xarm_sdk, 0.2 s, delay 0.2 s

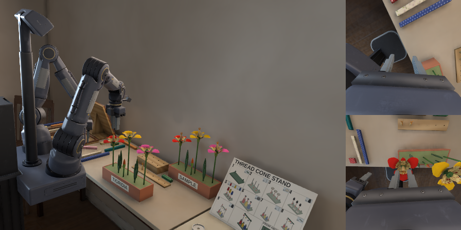R 399 -67 306, 1 -1 -100, 11 -99 1, 21. L 302 119 182, 0 0 -100, 86 -50 -1, 50. Base. Camera -552 -1445 925, 68 67 -30, 72 -69 8
right.set_servo_cartesian([398.9, -67.3, 306.5, 179.2, -0.4, 6.5])
right.set_gripper_position(160)
left.set_servo_cartesian([301.7, 119.0, 182.3, -179.7, 0.0, 59.9])
left.set_gripper_position(387)
base.move(0.0, 0.0, 0.0)

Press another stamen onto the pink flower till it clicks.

right.set_servo_cartesian([454.2, -53.1, 324.3, 179.4, -0.2, 23.0])
right.set_gripper_position(235)
left.set_servo_cartesian([302.0, 119.1, 182.2, -179.7, 0.0, 59.9])
base.move(0.1, -0.1, 0.0)
